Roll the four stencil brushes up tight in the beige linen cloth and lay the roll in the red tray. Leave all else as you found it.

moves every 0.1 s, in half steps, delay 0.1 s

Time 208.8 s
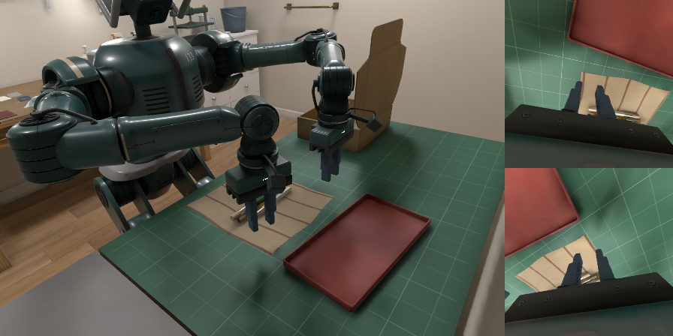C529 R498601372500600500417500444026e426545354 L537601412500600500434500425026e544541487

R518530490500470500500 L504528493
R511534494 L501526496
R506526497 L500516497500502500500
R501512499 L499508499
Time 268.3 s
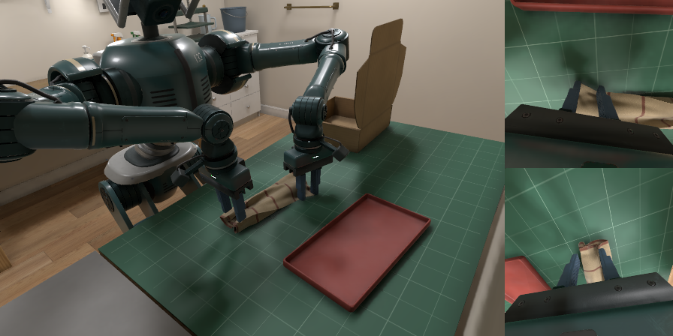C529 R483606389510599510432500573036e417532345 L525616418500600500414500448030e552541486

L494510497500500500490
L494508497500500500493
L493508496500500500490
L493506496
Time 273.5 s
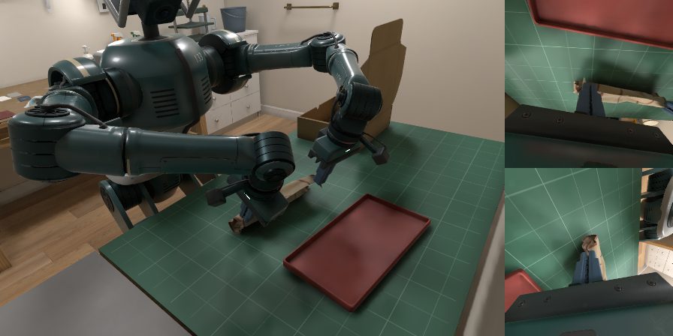C529 R489602382476586546441450563003e430540348 L530601410474593528422497437002e546540470

R512512487509500508500 L510518493510496507500
R515524484512500511500 L511530491514494508500
R515530484510500510500 L511536491516492510500
R511532488509500508500 L507536493516494510500
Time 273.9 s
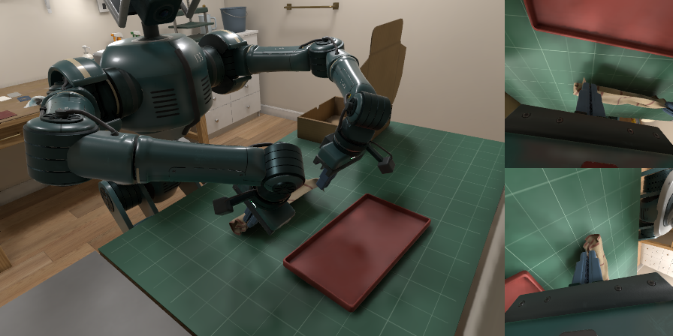C529 R491605380472582550444444561003e434544349 L532604408470590532424498435002e544543465

R507528493507500507500 L504532496513496507500
R503520497 L501524499509498506500
R500512500 L501514499
L500506500501500501500
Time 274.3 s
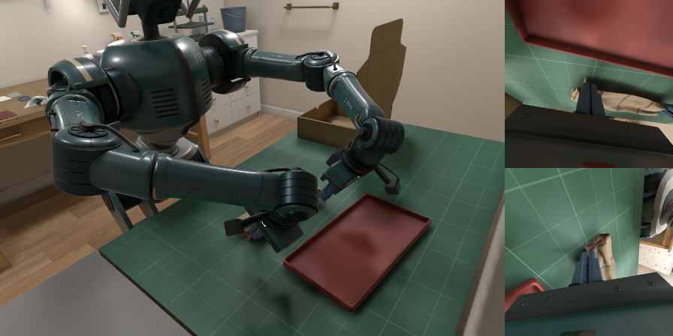C529 R493611378468578554447438557003e438549351 L533610407463584539427500432002e540550459

hold
L500500500
hold
R501500499500500500513
R501498499
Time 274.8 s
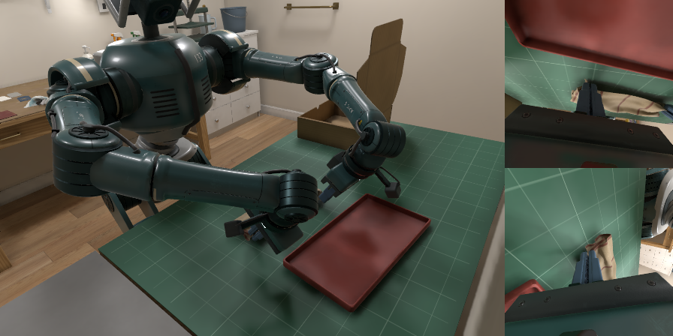C529 R493611378468578554447438558003e438549351 L533611407463584540427500432002e539550458

R501496499
R504488496
R506482491500498500512
R511472488500496497500
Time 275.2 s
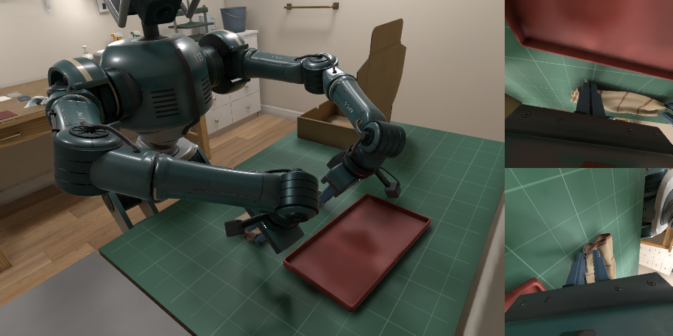C529 R493610378468578554447438558016e439549351 L533611407463584540427500432002e539550458

R512468487500488494500
R511478491495468485500
R507492498494450475500e514478508
R507498504492440470500
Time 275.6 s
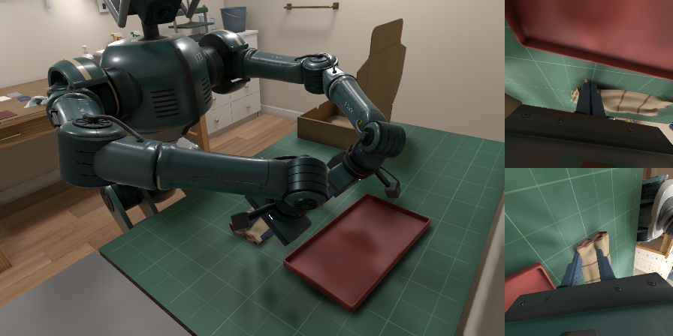C529 R495605375466580549437442552028e441546353 L533611407463584540427500432002e539550458

R506500506491438469500
R507500507491438469500
R509500508492438470500
R511500508492438470500
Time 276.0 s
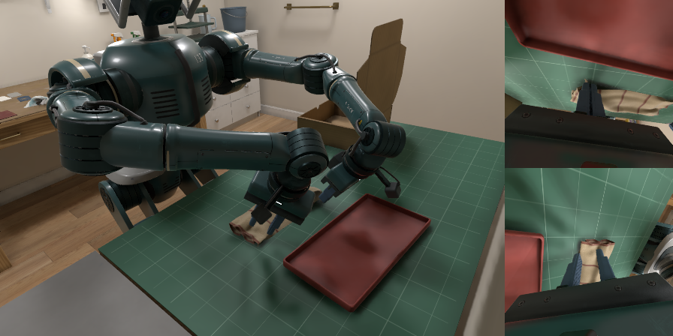C529 R497605376468590529410461520028e442542353 L533611407463584540427500432002e539551458

R511500508491438469500
R511500508492438468500
R513500510494438469500e484484493
R514500508492438470500
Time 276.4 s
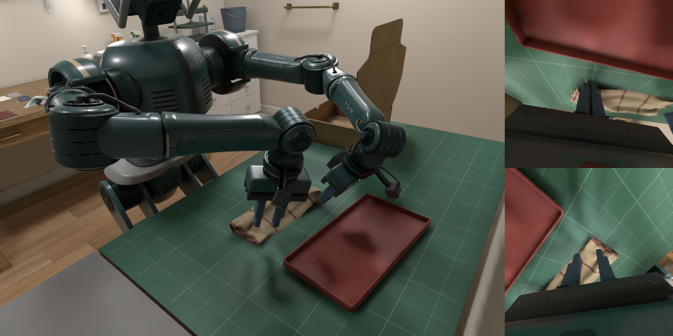C529 R499605378479597511404482479028e440540353 L533611407463584540427500432002e539551458

R513502510492442470500
R510508510494456477500
R506514506497472486500
R503514503
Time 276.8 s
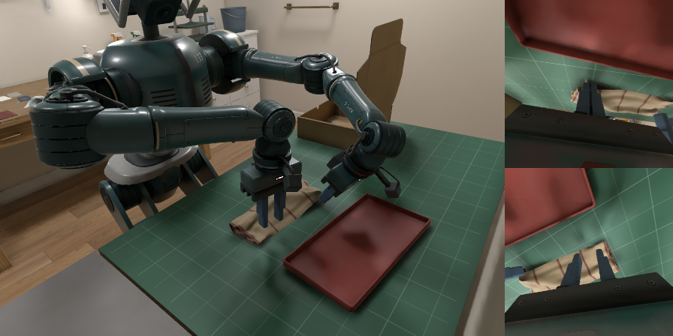C529 R502605380497600501418498443028e436538351 L533611407463584540427500432002e539550458

R501510501
R500504500500500500500
hold
hold
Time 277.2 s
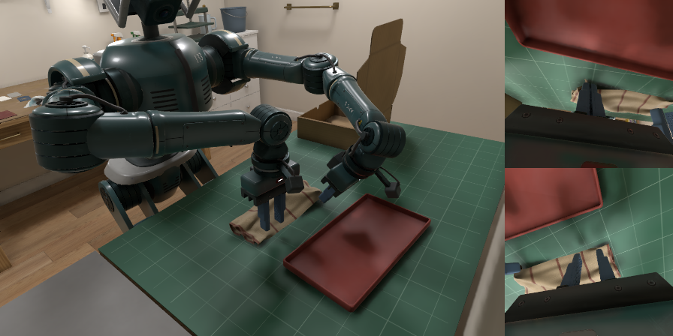C529 R502607381499600500422500438028e436539351 L533611407463584540427500432002e539550458

hold
R501510504500498500503
R503526514500494500500
R503538517500494500500
R502542510
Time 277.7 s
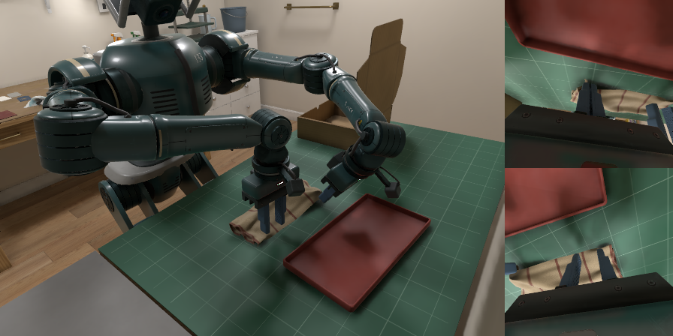C529 R503611382499600500423500436031e437540351 L533611407463584540427500432002e539550458

R501536501
R501528499
R500522500500500500497
R499520499
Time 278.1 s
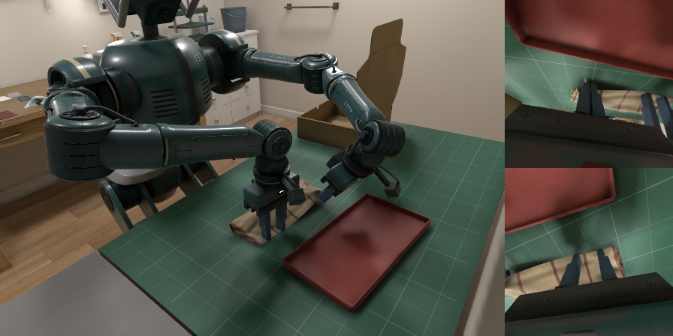C529 R503615383500600500424500436031e438543351 L533611407463584540427500432002e539550458

R500514500501500501493
R501512501
R503510503500500500492
R504508504
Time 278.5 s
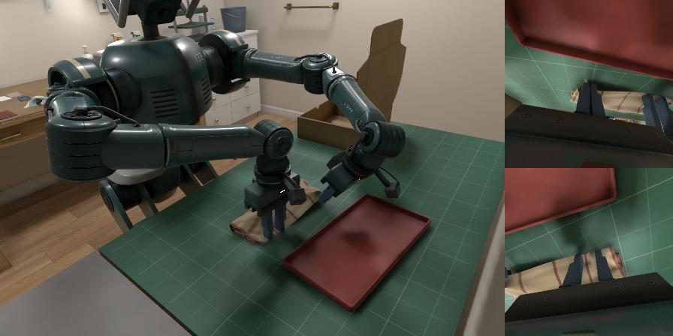C529 R503615383499600500424499435020e439543351 L533611407463584540427500432002e539551458

R504508504500500500493
R506508506
R504508504501500501496
R506508506
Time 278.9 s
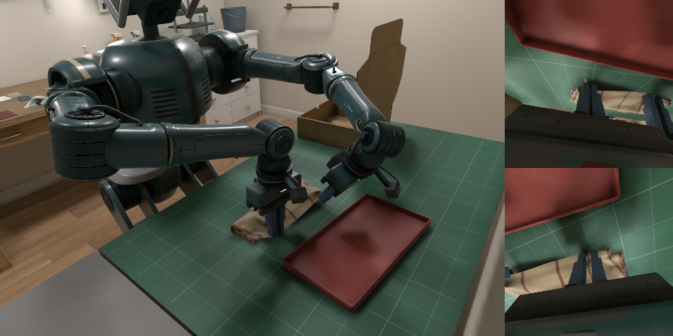C529 R504615384499600500424499435007e440543352 L533611407463584540427500432002e539551458

R504508504
R504508504501500499495
R504508504
R504508504
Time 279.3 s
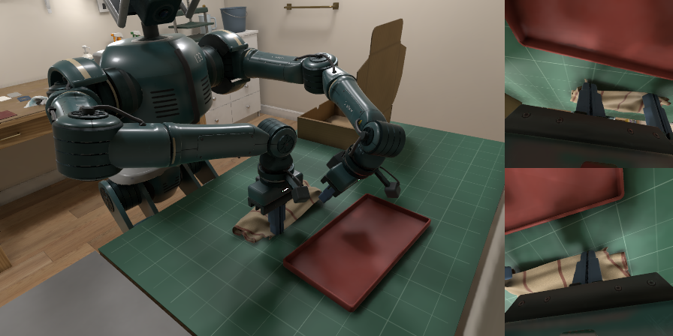C529 R505615384499600500424499435002e440544352 L533611407463584540427500432002e539550458

hold
R503508503
R500508503
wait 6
R499490504 L494484506499500499500
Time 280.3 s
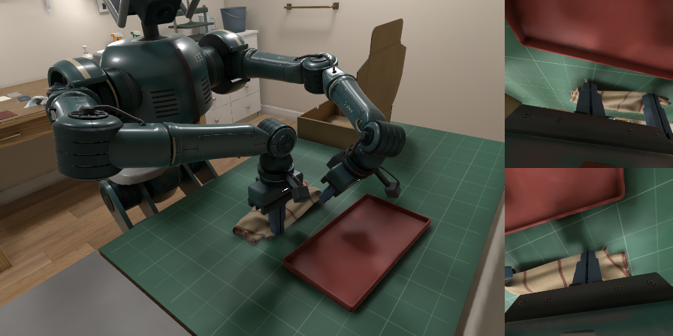C529 R505615385500600500424500435002e440544352 L533611407463584540427500432002e539550458

R497474506 L489468512497500497500
R494458506 L485452519496500496500
R490452507 L481444520493500496500e523454539
R486448512500500500500 L476442524491500494500
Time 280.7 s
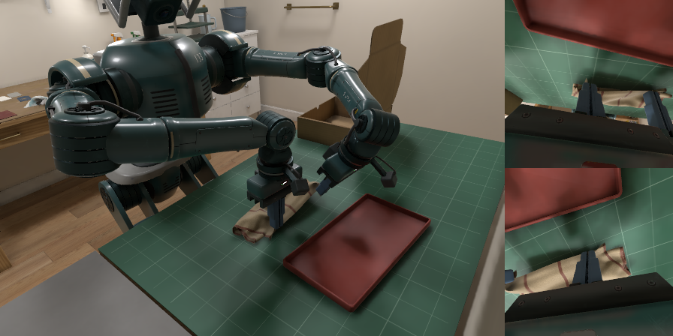C529 R505611386500600501424500435002e440541352 L531605409465585538427500432002e542546463

R482444519500498500500 L472444529491498492500
R476446524500496500500 L467450535491498492500
R469452532499496501500 L463458539491500492500
R462462536499496501500 L461470543491500492500
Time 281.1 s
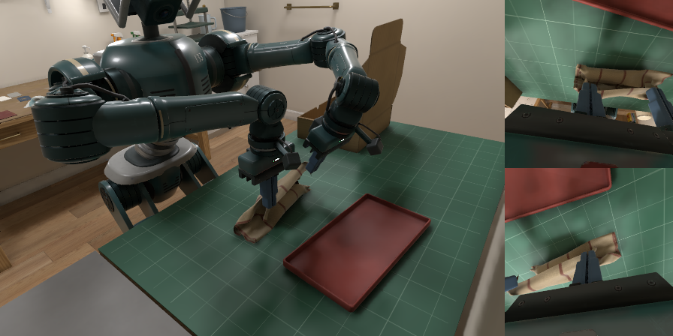C529 R501599389500600501425501434002e437536352 L525594415469590532427500432002e547537473

R463470539 L461478543491500492500
R475484526 L474488527
L490496510499500499500
L500500500
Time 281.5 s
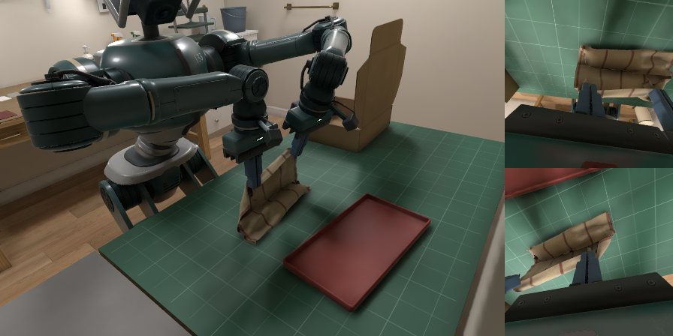C529 R494593397500600500426500433002e435532352 L518589423475593527427500432002e550532482

hold
hold
R486504514500498500500 L482504519497500497500
R471510530e497494500 L464510537494500494500e508488532
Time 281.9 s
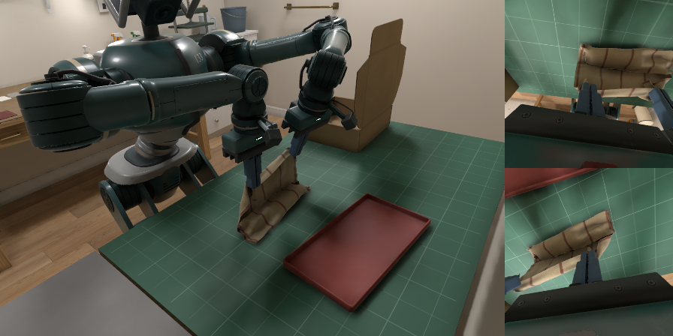C529 R494593397500600500426500433002e435532352 L518589423475593527427500432002e550532482

R465516539500498500500 L457514547491500492500
R468520536500498500500 L458520546493500493500
R471528533 L461526543494500494500
R472534532 L461532543494500494500
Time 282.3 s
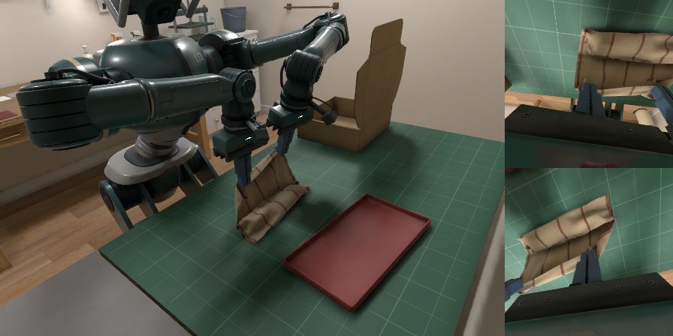C529 R488596403500600500427500432002e435532352 L510591432480595522427500432002e551531489

R476538527 L464540540494500494500
R479540524 L468546536496500496500
R483538517 L474544527497500497500
R488534513 L481540520497500497500e503508503
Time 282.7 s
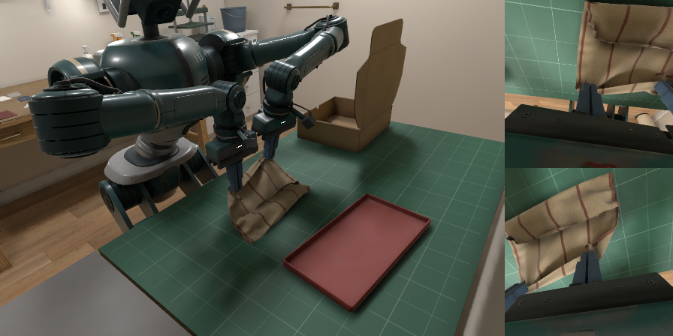C529 R483603410500600500427500432002e437535352 L502599440483597517427500432002e552533493

R492532509 L486538517
R494526509 L490534513499502499500
R497518503 L494524509
R497510500
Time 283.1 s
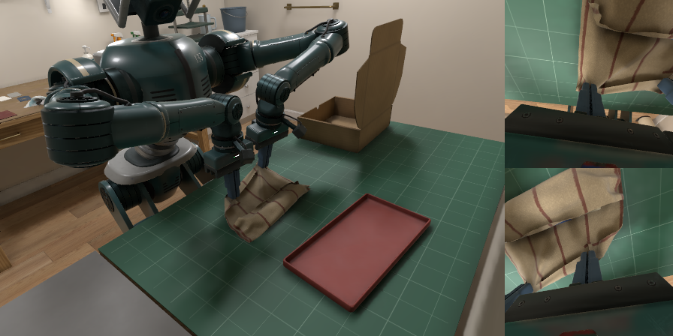C529 R481610412500600501427500432002e439539352 L499607443485598515427499432002e553536493

L500502500
hold
hold
L501500501
R503496497 L503496500
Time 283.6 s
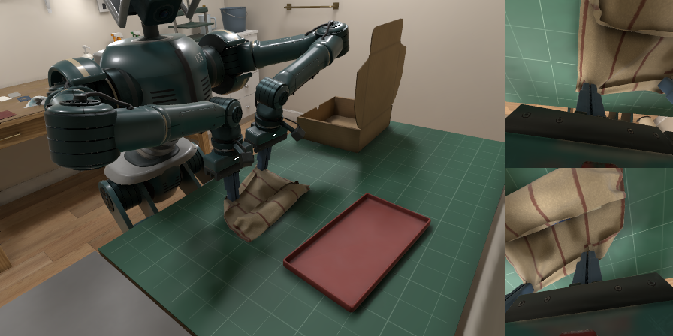C529 R481611412500600501427500432002e440539352 L498609444485598515427499432002e553537492

R508478491 L510474493501500501500
R514458486e492470500 L518448481503500503500
R519448480 L528438471506500503500
R524450476 L532442467507500504500
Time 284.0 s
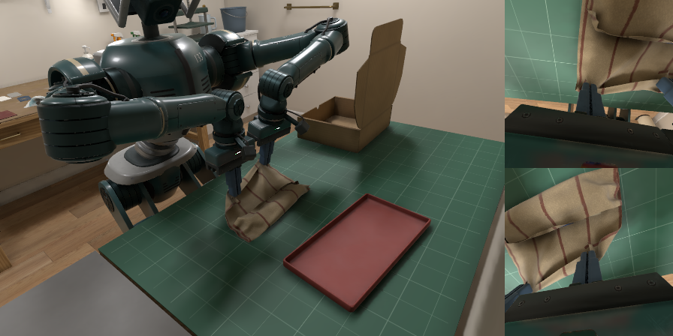C529 R484604410500600500427500432002e438535352 L502600440483597517427499432002e552533493

R526460470 L537450461507500507500
R530464466 L540458458507500507500
R535470461 L543466455509500508500
R536474460 L546474452509500508500e489494465
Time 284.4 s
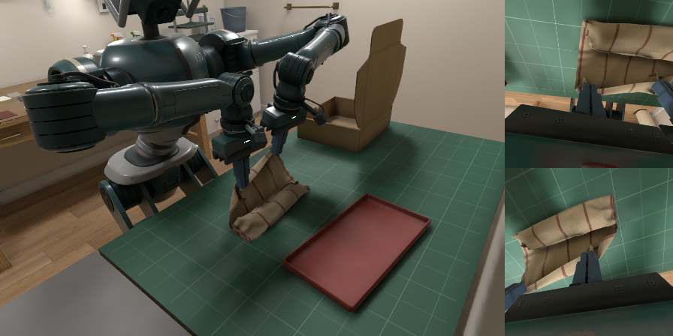C529 R489597404500600501427500432002e436532352 L509592433479595521427499432002e552532491

R537484458501500501500 L546484450510500510500
R536494457504500504500 L547494448511500508500
R536506457506500506500 L549508450511500508500
R536514460506500506500 L546520452510500510500
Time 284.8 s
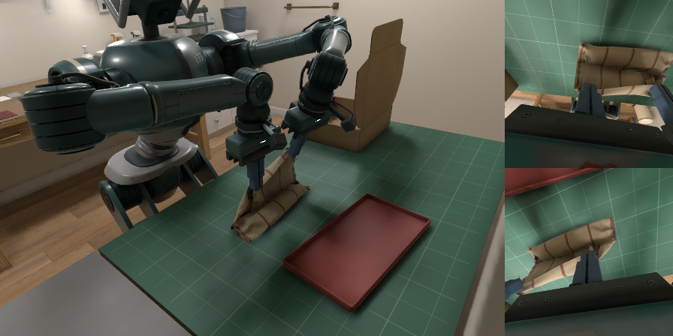C529 R496594395498600503427500432002e436533352 L518589422472592529427499432002e550532482

R535522461506500506500 L544530454510500510500
R532528461506500506500 L542538457510500510500
R528536466506500506500e517522505 L537546461510500507500
R525538471506500506500e520518508 L532552467507500504500
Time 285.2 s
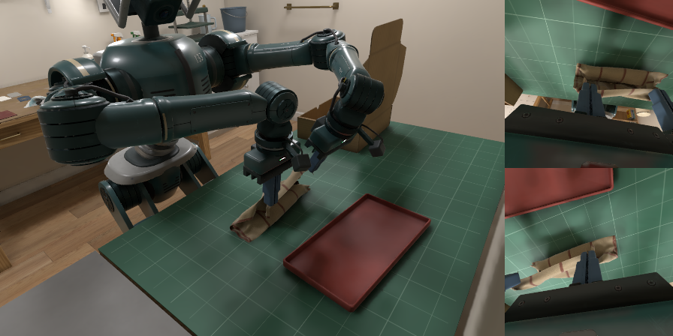C529 R503599387493599507427500432002e439537352 L527596413465587536427499431002e546539470

R521536478506500506500 L525554474506502503500
R514532486507500504500 L521550481503500503500
R510530490506500503500 L515542484503500503500
R508526491503500503500 L512534487
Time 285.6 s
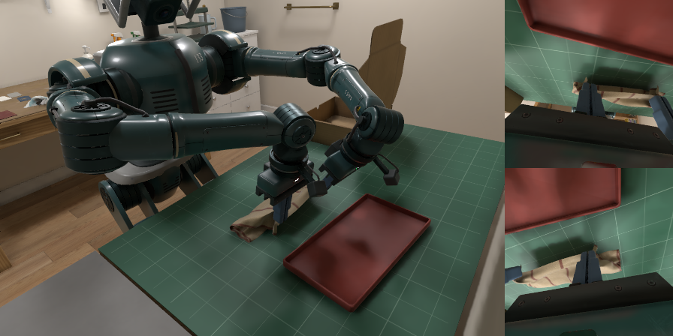C529 R507607382489599512427501432002e442542354 L532606408463584539427499432002e541546461

R507518496 L507522493
R503508500 L503512497500500500500
R500502500
hold
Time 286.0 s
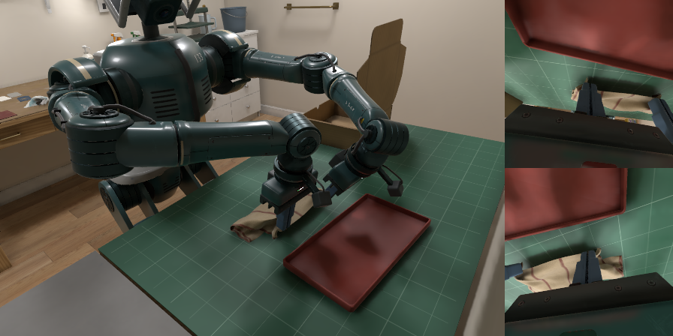C529 R508610382488598513427500432002e444544354 L533610407462584540427499432002e538550457

hold
hold
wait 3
R500510500494500494500
R499520499488500489522
